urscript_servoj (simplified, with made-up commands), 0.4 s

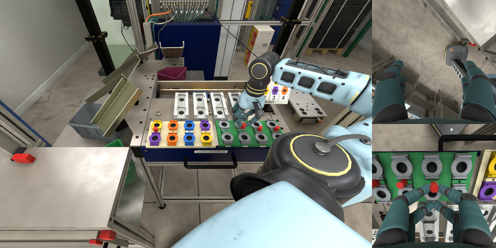R joints 82 119 -87 123 91 -85 -44, 271 -495 63, 0 0 -100, 67 75 1, 10, tips 19 -13 130, 19 14 130, -19 6 128, -19 -7 128. L joints 7 145 2 69 -39 115 -102, 327 464 448, 0 0 -100, 0 -100 0, 112, tips 19 66 131, 19 -66 131, -19 -66 131, -19 66 131. Torso joints 706. Base. Head -42 48. Camera 109 -53 504, 50 -45 -74, -67 -74 0
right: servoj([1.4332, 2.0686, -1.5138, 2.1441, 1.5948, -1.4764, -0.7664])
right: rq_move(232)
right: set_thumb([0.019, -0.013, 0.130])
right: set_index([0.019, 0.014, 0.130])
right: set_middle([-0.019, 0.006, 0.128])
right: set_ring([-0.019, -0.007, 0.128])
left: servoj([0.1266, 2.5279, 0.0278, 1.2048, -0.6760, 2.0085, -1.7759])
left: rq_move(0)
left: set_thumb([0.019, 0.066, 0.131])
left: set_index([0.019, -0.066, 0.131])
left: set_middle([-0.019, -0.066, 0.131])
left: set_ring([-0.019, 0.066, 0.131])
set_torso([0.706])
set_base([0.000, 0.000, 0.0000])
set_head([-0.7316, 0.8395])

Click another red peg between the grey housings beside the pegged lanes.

right: servoj([1.4273, 2.0789, -1.5293, 2.1371, 1.5888, -1.4570, -0.7832])
right: rq_move(255)
right: set_thumb([0.019, -0.005, 0.127])
right: set_index([0.019, 0.002, 0.126])
right: set_middle([-0.019, 0.001, 0.126])
right: set_ring([-0.019, -0.001, 0.126])
set_base([0.000, 0.000, -0.0001])
set_head([-0.7303, 0.8383])
